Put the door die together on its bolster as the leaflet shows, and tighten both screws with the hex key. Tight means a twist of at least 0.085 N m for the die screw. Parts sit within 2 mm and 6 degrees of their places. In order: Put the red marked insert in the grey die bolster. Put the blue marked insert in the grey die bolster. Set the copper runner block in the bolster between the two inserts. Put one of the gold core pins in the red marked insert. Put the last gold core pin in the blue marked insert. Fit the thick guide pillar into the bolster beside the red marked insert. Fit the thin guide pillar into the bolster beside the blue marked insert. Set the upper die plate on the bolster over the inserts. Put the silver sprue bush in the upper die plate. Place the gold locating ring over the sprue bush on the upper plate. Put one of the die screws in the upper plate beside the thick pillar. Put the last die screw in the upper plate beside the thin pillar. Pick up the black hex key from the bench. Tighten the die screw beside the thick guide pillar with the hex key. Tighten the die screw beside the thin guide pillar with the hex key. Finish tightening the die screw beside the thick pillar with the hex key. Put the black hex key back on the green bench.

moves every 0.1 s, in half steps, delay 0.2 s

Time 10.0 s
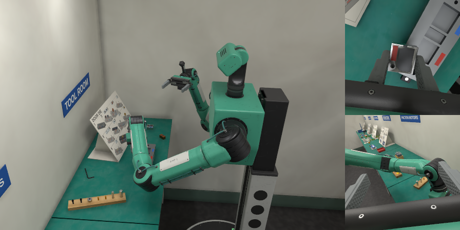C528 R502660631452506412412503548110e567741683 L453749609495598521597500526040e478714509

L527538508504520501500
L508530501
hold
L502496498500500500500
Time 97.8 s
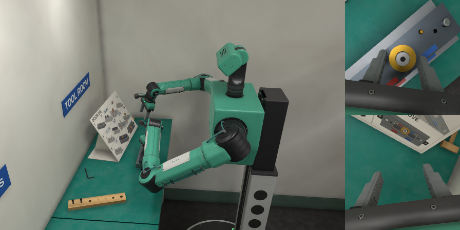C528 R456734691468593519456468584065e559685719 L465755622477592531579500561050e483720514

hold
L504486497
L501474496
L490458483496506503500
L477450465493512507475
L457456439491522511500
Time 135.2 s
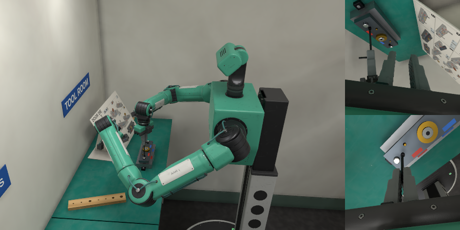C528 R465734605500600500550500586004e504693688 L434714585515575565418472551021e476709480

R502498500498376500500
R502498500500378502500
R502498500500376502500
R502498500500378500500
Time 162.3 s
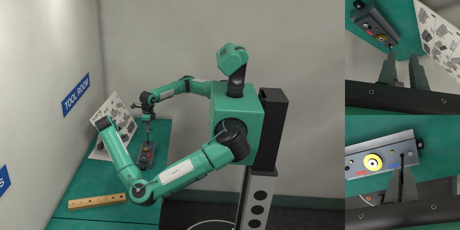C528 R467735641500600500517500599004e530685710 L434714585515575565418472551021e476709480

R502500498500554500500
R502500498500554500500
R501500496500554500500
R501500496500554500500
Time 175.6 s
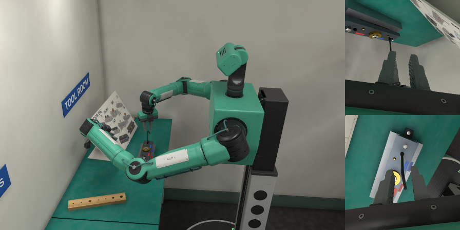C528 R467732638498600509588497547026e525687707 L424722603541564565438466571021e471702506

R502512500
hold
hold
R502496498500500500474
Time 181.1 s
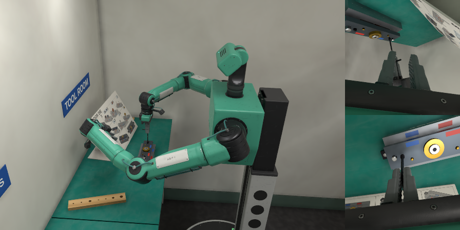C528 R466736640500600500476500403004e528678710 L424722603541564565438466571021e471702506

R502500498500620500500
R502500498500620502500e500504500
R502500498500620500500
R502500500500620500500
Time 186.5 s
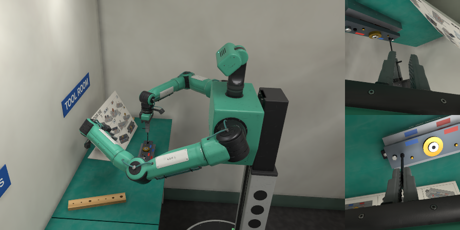C528 R467734640499600500493500400004e528678711 L424722603541564565438466571021e471702506

hold
hold
R502506498500498500500
R502512498500500500500
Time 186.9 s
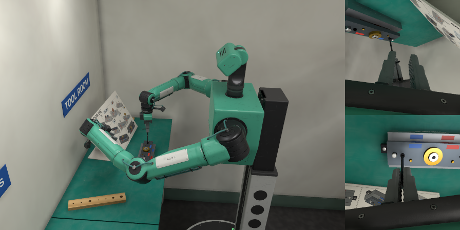C528 R466734640500600500515500401004e528678711 L424722603541564565438466571021e471702506

R502510498500514500500
R502502498500534500500
R502500498500568500500
R502500498500600500500e498502498
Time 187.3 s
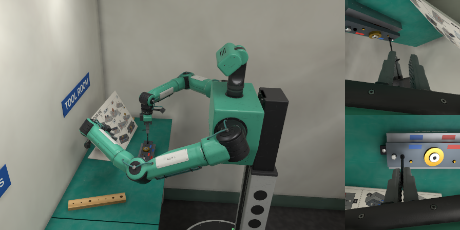C528 R466736640500600500509500400004e528679711 L424722603541564565438466571021e471702506

R502500500500616500500
R502500500500622500500
R502500500500620500500
R502500498500622500500
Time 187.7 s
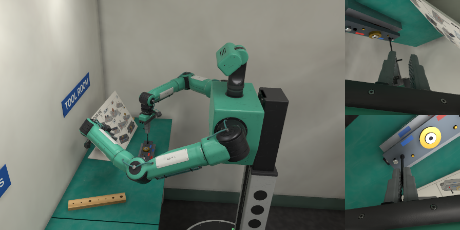C528 R466736640500600500442500418004e528679710 L424722603541564565438466571021e471701506

R502500498500620500500
R502500498500622500500
R502500498500620500500e495504497
R502500498500622500500
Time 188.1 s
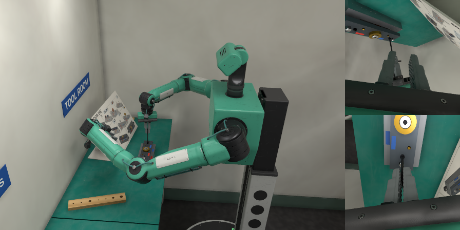C528 R466736640500600500402500480004e529681710 L424722603541564565438466571021e471702506

R502500498500620500500
R502500498500620500500
R502500498500620500500
R502500498500620500500
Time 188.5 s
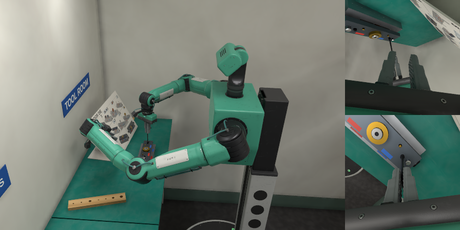C528 R466736640500600500429500570004e529683710 L424722603541564565438466571021e471702506

R502500498500620500500
R502500498500620500500
R502500498500620500500e497508496
R502500498502620500500
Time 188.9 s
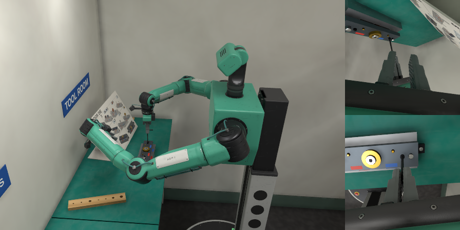C528 R467736641500600499507501600004e529685710 L424722603541564565438466571021e471702506

R502500498502620500500
R502500498500622500500
R502500500500620500500
R502500500500622500500
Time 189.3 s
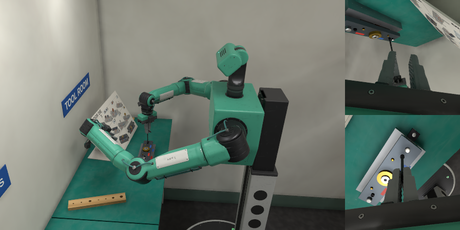C528 R467736640500600500580500560004e529687709 L424722603541564565438466571021e471702506

R502500498500622500500e499510496
R502500498502612500500
R502500498502572500500
R502500500500530500500
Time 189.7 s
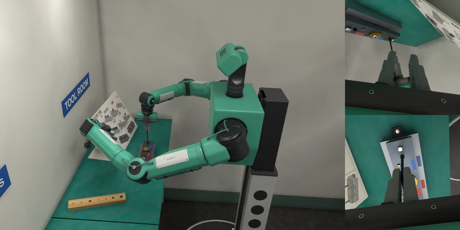C528 R467736641500600499599500488004e530690709 L424722603541564565438466571021e471702506

hold
hold
R502492498
R502486498502490500500
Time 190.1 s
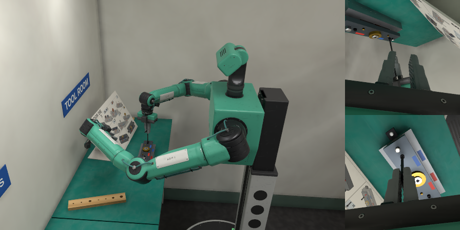C528 R467736641500600499590500457004e530690708 L424722603541564565438466571021e471702506

R502486498502450500500
R502492498500406502500
R502496498500382500500
R502496500500376500500
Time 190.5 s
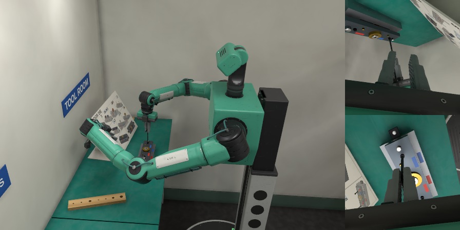C528 R467735640500600500598500479004e530690708 L424722603541564565438466571021e471702506

R502498498500378500500
R502498498500378500500e494482503
R502498498500376500500
R502496498500376500500
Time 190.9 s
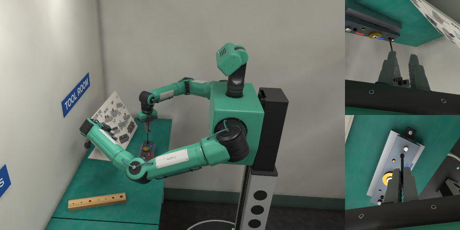C528 R467735641500600500585500553004e530688709 L424722603541564565438466571021e471702506

R502498498500378500500
R502498498498378500500
R502498498498378500500
R502498498500376502500
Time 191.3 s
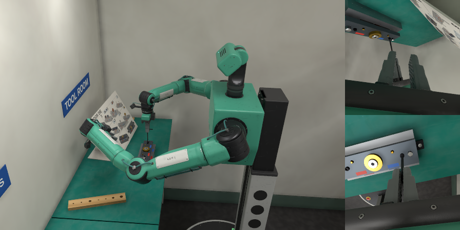C528 R466735641500600500502500600004e529685709 L424722603541564565438466571021e471702506

R502498498500376502500
R502496498500376500500
R502496498500378500500e494484501
R502498498500376500500
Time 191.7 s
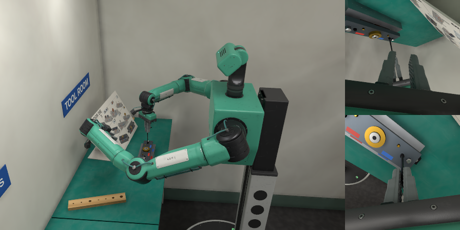C528 R466735640499600500432500573004e529683710 L424722603541564565438466571021e471702506

R502498498500376500500
R502498498500376500500
R502498498500376500500
R504498499502378500500
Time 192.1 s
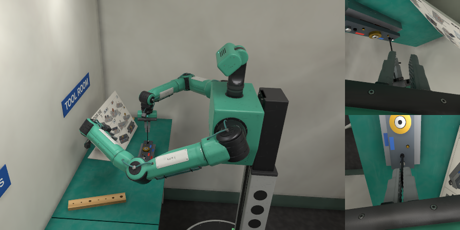C528 R466734640500600499402500482004e529681710 L424722603541564565438466571021e471702506

R502496500500376502500
R502496498500376500500
R502498498500376500500e494488499
R504498497500384500500
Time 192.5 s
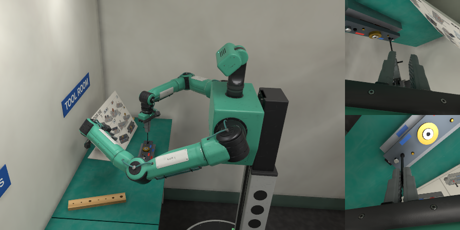C528 R466734641500600499451499413004e529680710 L424722603541564565438466571021e471702506

R502498498500426500500
R504498497500470500500
R502498498
hold
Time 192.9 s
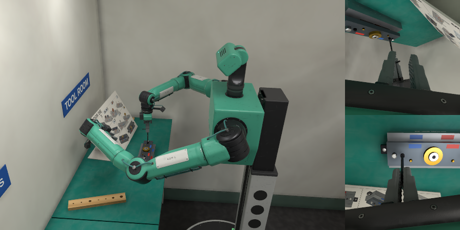C528 R466734640500600500514500401004e528678711 L424722603541564565438466571021e471702506

R502500498
R502506498502500502500
R502512498502502502500
R502508498502514500500
R502502498500534500500
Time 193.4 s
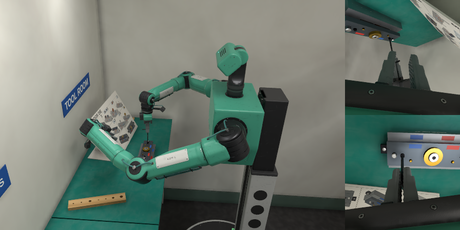C528 R466735640500600500515500401004e528678711 L424722603541564565438466571021e471702506

R502500498500568500500
R502500500500600502500
R502500500500616502500
R502500500500622502500
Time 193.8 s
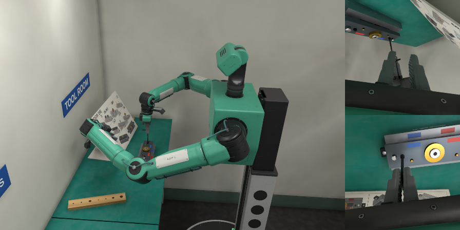C528 R466736640500600500490500401004e528679710 L424722603541564565438466571021e471702506

R500500498500622500500e498508498
R500500498500620500500
R502500498500622502500
R502500498500622502500
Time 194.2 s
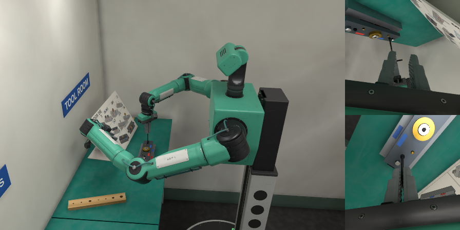C528 R466736640500600500419500441004e528681710 L424722603541564565438466571021e471702506

R502500500500622502500
R502500500500620500500e497508496
R502500498500622502500
R500500498500622502500
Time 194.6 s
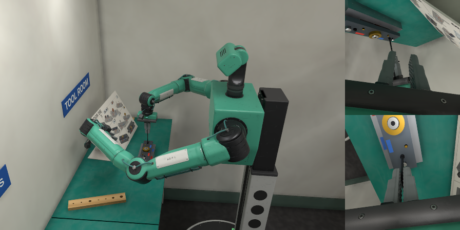C528 R466736640500600500403500523004e529683710 L424722603541564565438466571021e471702506

R500500498500620500500
R500500498500622500500
R502500498500622502500
R502500498500620502500e500508498
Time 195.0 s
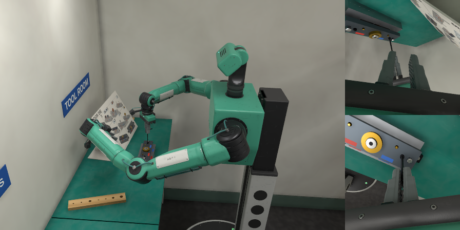C528 R466736641500600500454500589004e529685709 L425722603541564565438466571021e471702506

R502500500500620502500
R500500500500622502500
R500500498500620502500
R502500498500620502500
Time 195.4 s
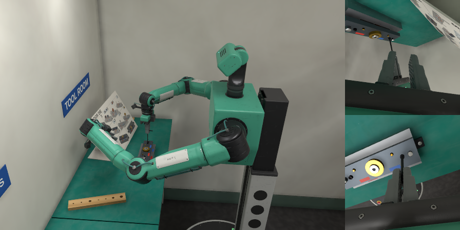C528 R467736640500600500528500596004e529687709 L425722603541564565438466571021e471702506

R502500500500620502500
R502500500500622500500e499510496
R502500498500620500500
R502500498500614500500
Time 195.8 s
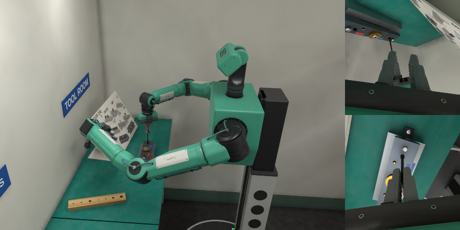C528 R467736640499600500595501531004e530690709 L424722603541564565438466571021e471702506

R502500498500572500500
R502500498500530500500
hold
hold
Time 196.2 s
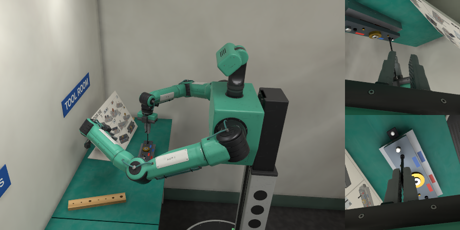C528 R467737640500600500591500459004e530692708 L424722603541564565438466571021e471702506

R502492498
R502486498502490500500
R502486498502450500500
R502492498500406500500
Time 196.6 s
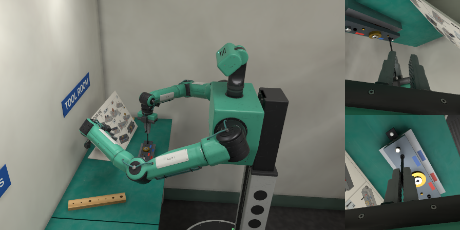C528 R467736640500600500591500457004e530692708 L424722603541564565438466571021e471702506

R502496500500382500500
R502498500500378500500
R502498498500376500500e494486501
R500496498500376500500
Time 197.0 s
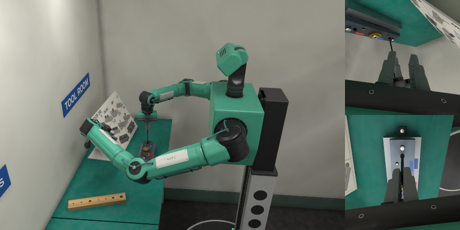C528 R467735641500600500598500522004e530690708 L424722603541564565438466571021e471702506

R502496498500376500500
R502498498500378500500
R502500498500376500500
R502498498500376500500e496486503
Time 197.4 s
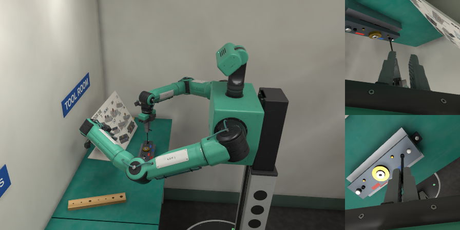C528 R466735641500600500545500589004e529687709 L424722603541564565438466571021e471702506

R502496498500376500500
R502496498500376500500
R502498498500378500500
R502498498500376500500
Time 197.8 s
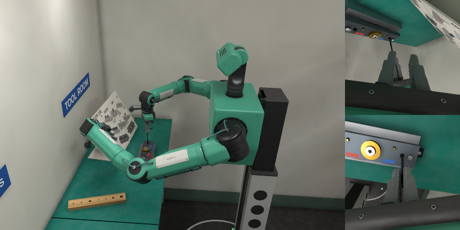C528 R466735641500600500470500595004e529685709 L424722603541564565438466571021e471702506

R502498498500376500500
R502498498500376500500
R504498497500378500500e494488499
R504498497500376500500
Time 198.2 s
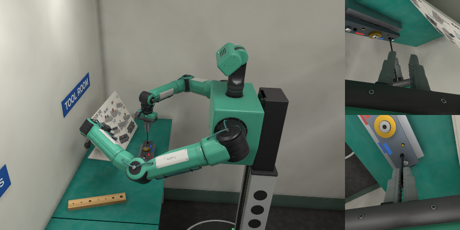C528 R466735641500600500403500526004e529683710 L424722603541564565438466571021e471702506

R502496498500376500500
R502496498502376500500
R502498498502378500500
R502498498500378500500
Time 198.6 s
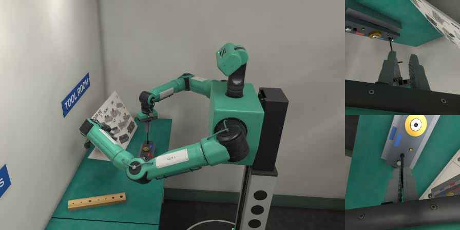C528 R466734640500600500418499442004e529681710 L424722603541564565438466571021e471702506

R502498498500376500500e496488501
R502498500502382500500
R502498498502424500500
R502496498500470500500
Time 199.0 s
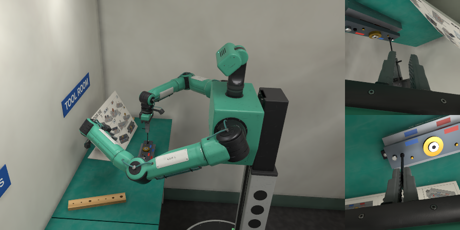C528 R466735640499600500492500400004e528679710 L424722603541564565438466571021e471702506

hold
hold
R504506497
R504514497500502500500
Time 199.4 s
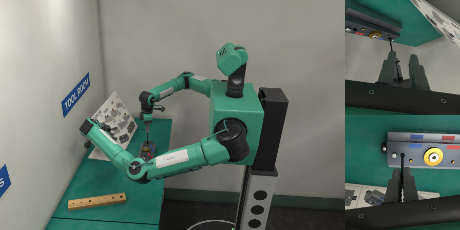C528 R466735640500600500515500401004e528679711 L424722603541564565438466571021e471702506

R502510498500514500500
R502502498500534500500
R502500498500568500500
R502500498500600500500
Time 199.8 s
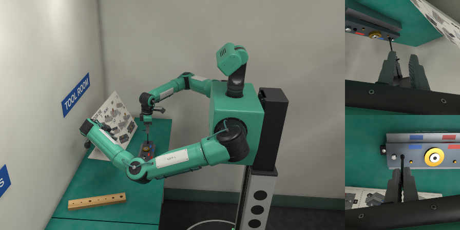C528 R467736640500600500508500400004e528679710 L424722603541564565438466571021e471702506

R502500500500616500500
R502500500500620500500
R502500498500622500500e498506498
R502500498500620500500
